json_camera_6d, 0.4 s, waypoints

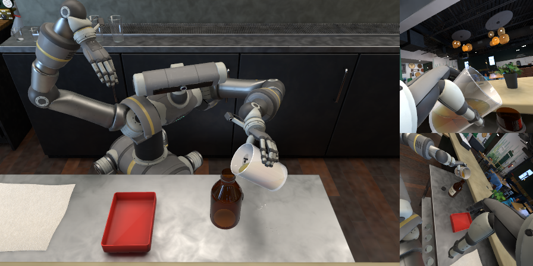R -294 -179 963, 0 78 62, 70 44 -55, 81, tips 13 -10 103, 18 89 104, 3 90 105, -11 90 102, -24 88 86. L 149 81 848, -27 92 -29, -47 14 87, 81, tips 11 13 102, 18 -90 104, 3 -86 106, -10 -85 103, -23 -88 85. Camera 838, 0 -78 -62
{"right": {"position": [-0.294, -0.179, 0.963], "rotation": [0.710, -0.439, 0.551, 0.704, 0.443, -0.554], "gripper": 0.081, "thumb": [0.013, -0.010, 0.103], "index": [0.018, 0.089, 0.104], "middle": [0.003, 0.090, 0.105], "ring": [-0.011, 0.090, 0.102], "little": [-0.024, 0.088, 0.086]}, "left": {"position": [0.149, 0.081, 0.848], "rotation": [-0.842, -0.372, -0.391, -0.467, 0.136, 0.874], "gripper": 0.081, "thumb": [0.011, 0.013, 0.102], "index": [0.018, -0.090, 0.104], "middle": [0.003, -0.086, 0.106], "ring": [-0.010, -0.085, 0.103], "little": [-0.023, -0.088, 0.085]}}

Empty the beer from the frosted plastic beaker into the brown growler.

{"right": {"position": [-0.294, -0.179, 0.964], "rotation": [0.710, -0.439, 0.551, 0.704, 0.443, -0.555], "gripper": 0.081, "thumb": [0.013, -0.010, 0.103], "index": [0.018, 0.089, 0.104], "middle": [0.003, 0.090, 0.105], "ring": [-0.011, 0.090, 0.102], "little": [-0.024, 0.088, 0.086]}, "left": {"position": [0.149, 0.080, 0.848], "rotation": [-0.843, -0.371, -0.390, -0.465, 0.138, 0.875], "gripper": 0.072, "thumb": [0.013, -0.037, 0.103], "index": [0.017, -0.066, 0.109], "middle": [0.005, -0.069, 0.105], "ring": [-0.010, -0.079, 0.103], "little": [-0.023, -0.087, 0.086]}}
